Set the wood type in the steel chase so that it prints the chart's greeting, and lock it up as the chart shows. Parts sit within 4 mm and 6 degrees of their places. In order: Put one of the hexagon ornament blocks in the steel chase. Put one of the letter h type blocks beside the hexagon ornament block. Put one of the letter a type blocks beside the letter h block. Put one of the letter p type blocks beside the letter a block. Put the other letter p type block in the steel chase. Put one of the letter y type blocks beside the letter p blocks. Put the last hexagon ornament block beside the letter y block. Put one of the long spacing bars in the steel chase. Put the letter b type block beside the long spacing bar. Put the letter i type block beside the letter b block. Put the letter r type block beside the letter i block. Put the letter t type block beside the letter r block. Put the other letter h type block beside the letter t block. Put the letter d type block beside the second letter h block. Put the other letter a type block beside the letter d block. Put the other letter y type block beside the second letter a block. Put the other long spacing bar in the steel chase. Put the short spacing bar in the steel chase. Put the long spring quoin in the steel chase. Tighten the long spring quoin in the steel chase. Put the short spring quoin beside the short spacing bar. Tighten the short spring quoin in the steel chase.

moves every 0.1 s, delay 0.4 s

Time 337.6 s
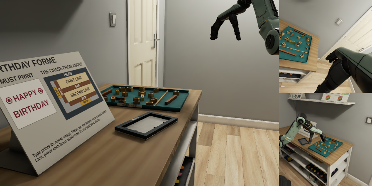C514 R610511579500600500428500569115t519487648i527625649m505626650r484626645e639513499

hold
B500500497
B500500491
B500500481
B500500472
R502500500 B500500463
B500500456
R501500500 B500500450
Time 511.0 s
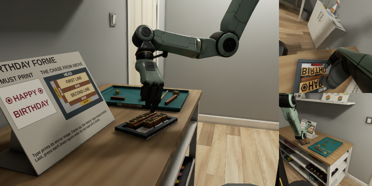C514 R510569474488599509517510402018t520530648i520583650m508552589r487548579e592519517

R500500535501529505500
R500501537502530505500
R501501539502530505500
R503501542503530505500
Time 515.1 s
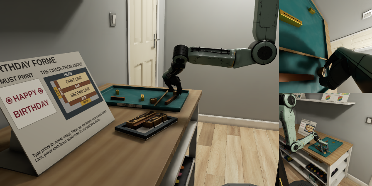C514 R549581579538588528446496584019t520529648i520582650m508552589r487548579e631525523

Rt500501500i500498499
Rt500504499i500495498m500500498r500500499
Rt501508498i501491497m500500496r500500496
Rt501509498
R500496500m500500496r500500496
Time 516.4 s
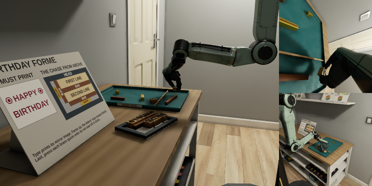C514 R548572578537588529444496583013t520533648i521577649m509553581r487549572e631525523

R457499472499473499500
R459499469499473500500m500501499r500501499
R461499467498472500500
R463499464498472499500
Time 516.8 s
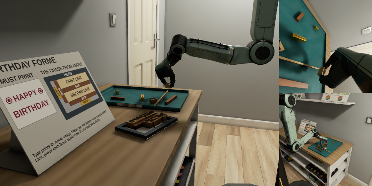C514 R533570572529588538423498564013t520533648i521577649m509553577r487550569e627526524

R465499462499473499500
R468499459499472500500
R471500457498472500500
R474500456499472499500
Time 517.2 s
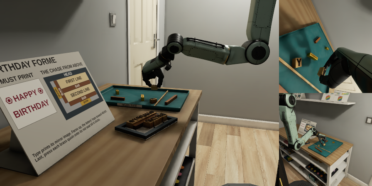C514 R517569561515588546405500532014t520533648i521577649m509554576r487551567e623525524

R477500454499471499500
R480500452499471499500
R483500451499471499500
R487500451499470499500
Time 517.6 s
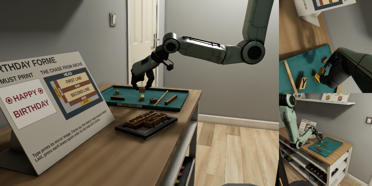C514 R500569541495588548401502486014t520533648i521577649m509554576r487551567e616525524

R491501451500469499500
R495501451500469499500
R498501452500470499500
R502501455500470498500
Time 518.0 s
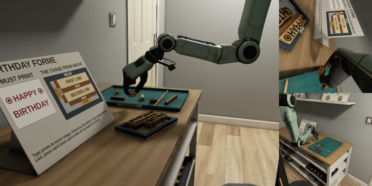C514 R490569519477588542417505444014t520533648i521577649m509554576r487551567e610524523

R505501457500469498500
R508502458500469499500
R510502461500470499500
R513502465500469499500
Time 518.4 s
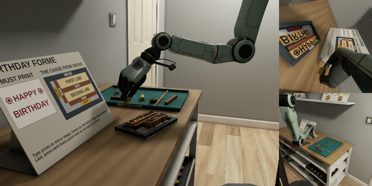C514 R487569500463587531446507416014t520533648i521577649m509554576r487551567e606523521

R514502468501469499500
R516503472501470499500
R517502474501470500500
R518502478501469500500
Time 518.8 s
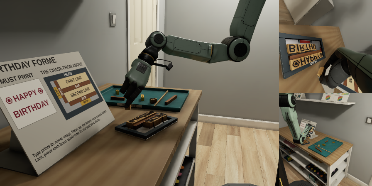C514 R490569481454588513490510401014t520533648i521577649m509554576r487551567e599522519

R519503482501469499500
R518502486501471499500
R515502490501475500500
R511502493500480500500
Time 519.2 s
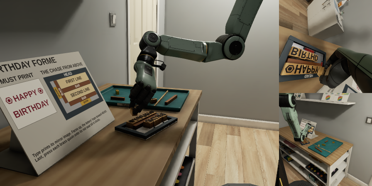C514 R497570465452587490541513410014t520533648i521577649m509554576r487551567e591519516

R508502497500487499500
R504500499501493499500
hold
hold
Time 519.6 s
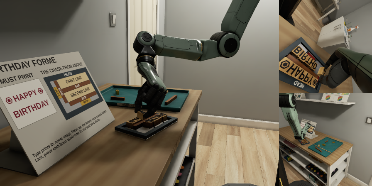C514 R504571459457587475571515431014t520533648i521577649m509554576r487551567e586517513

hold
R500503500
R500507500500501500500
R500511499500502500500
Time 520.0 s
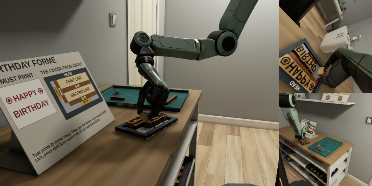C514 R506571458462587470580515441014t520533648i521577649m509554576r487551567e584515512

R500513499
R500513500500501500500
R500512501
R501509502
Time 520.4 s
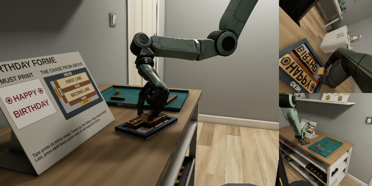C514 R506573458462587470579514441014t520533648i521577649m509554576r487551567e584515512

R502504502
R503501503
R503501503
hold
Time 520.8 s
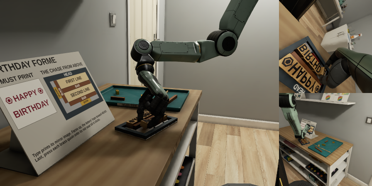C514 R506579458461588471578514439014t520533648i521577649m509554576r487551567e584516512

hold
hold
hold
Rt501505499i501496499
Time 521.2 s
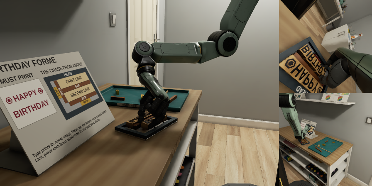C514 R507580459461587471578514439014t519533648i521577649m509554576r487551567e585516513

Rt500501500i500499500
Rt500499500i500501500
hold
Rt501499500i500501500
Rt501499500
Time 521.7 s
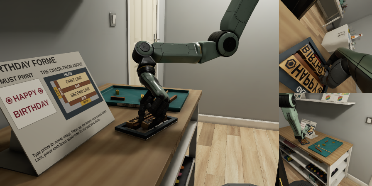C514 R507580459461587471578515439014t519533648i521577649m509554576r487551567e585516513

R499496500
R500489500t501499500
R500482502500501500500t500499500
R500478504500502500500i500502500m500499505r500498504
R501480509500506498500m500499507r500499506
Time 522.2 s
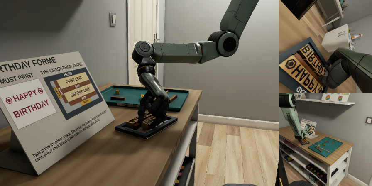C514 R507580459461587471578514439017t519531648i521579650m509554576r487551567e585516513

R502489517501513497500i499503500m499500507r500499508
R502496526502519495500m499500504r500499507
R503498534502525494500m500500503r500499506
R503498539502528493500m500500503r500499504
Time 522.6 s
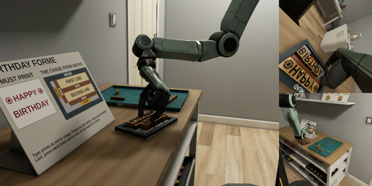C514 R507571460461588472576514437018t519530648i521580650m509554578r487550569e587517514

R504498541501529492500
R503498541500530492500m500500503
R502499541500530493500
R502500542499529493500m500500502
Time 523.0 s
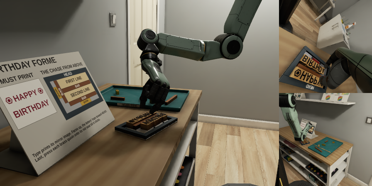C514 R508569471461591485558511419019t519530648i520583650m508553584r487549577e593520518

R502501542498529493500m500500502
R502501543498529493500
R502501544497529493500m500500502
R503502544496529494500
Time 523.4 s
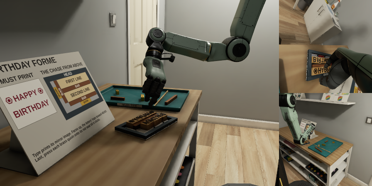C514 R510569493471596502511506401019t519530648i520583650m508553587r487549579e605523524

R503503544496529495500
R503503545495529495500
R502503545494529496500
R503504543495527496500
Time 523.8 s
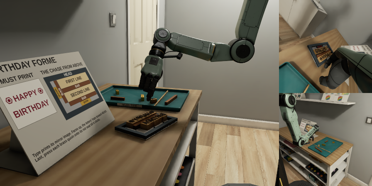C514 R512569513484599507467501406019t519530648i520583650m508553589r487549579e611524527

R503504539495524497500
R502503530496519499500
R502502519498513499500
R501501510500507500500
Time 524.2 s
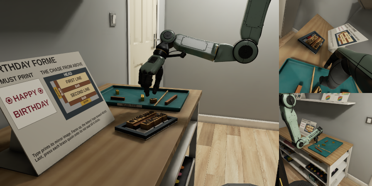C514 R514571532494600502429497430019t519530648i520583650m508553590r487549579e616525528

hold
hold
hold
R500500500
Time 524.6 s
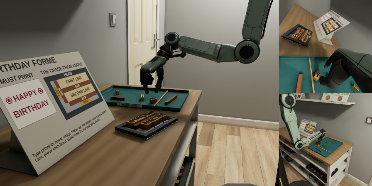C514 R515572544496600497413495451019t519530648i520583650m508553590r487549579e618525528

R500501500t501498500i500502500
R501504498
R503507495500500499500
R504513493t500499500
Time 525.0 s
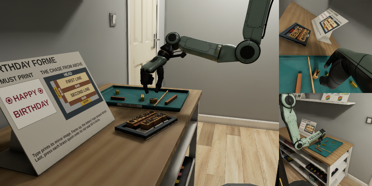C514 R515572544496600498413495451019t519530648i520583650m508553590r487549579e619525528

R504517494
R502516496
R501512499
R501507500
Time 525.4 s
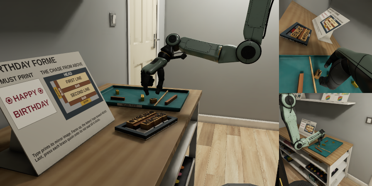C514 R516575542497600498413496451022t520528648i520585650m508553590r487549579e620525527

hold
hold
Ri500499500
Rt500504500i500496500
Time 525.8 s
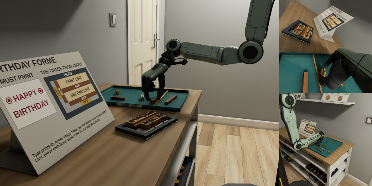C514 R517581542497600498413496451022t520528648i520585650m508553590r487549579e621525527

hold
Ri500496500
Rt499503500i500496500
Ri500496500
Rt500503500i501496500
Rt500499500i500499500
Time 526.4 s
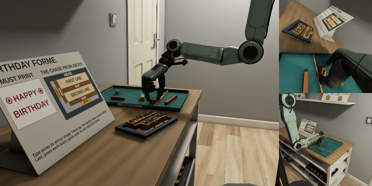C514 R517581541497600498413496451017t520531648i520581650m508553590r487549579e621525527

Rt500503500i500496499m500499499r500500499
Rt501507499i501492498m500499496r500500497
R500499500t501509498i502490497r500500496
R500493500t501509498i501491498m500500496
R500485499t501510498i501490498m500500496r500500497
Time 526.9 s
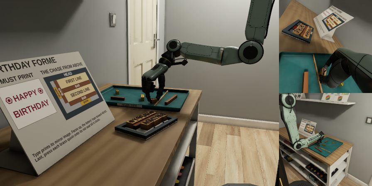C514 R517581541497600498413496451015t519532648i520579650m508553590r487549579e621525527

R499479497500501500500i501491498m500500496r500500497
R499476493500503500500m500500496r500500497
R498482482500507501500m500500496r500501497
R496491470499511502500m500500496r500501497
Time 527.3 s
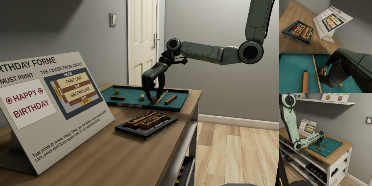C514 R517577541497600498413496451013t520533648i521577650m508552585r487549575e621525527

R494497462499514502500
R494498459499515503500m500501497r500501497
R494498459499515504500
R494499460499515503500
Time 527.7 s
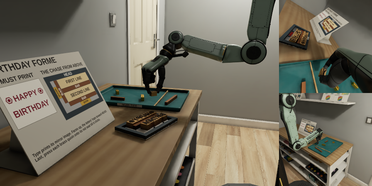C514 R516570536495600498409495459013t520533649i521577650m508552580r487549572e623525525

R495500461499514503500m500501499r499501499
R494500461499514503500
R494500462499514503500
R495500462500514503500
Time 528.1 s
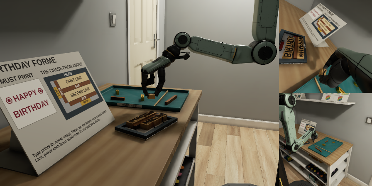C514 R513569516491600499402491484013t520533649i521577650m508553576r487550568e632525524

R495501461500514503500
R494501460499514503500
R493501457500516503500
R493502454500517502500
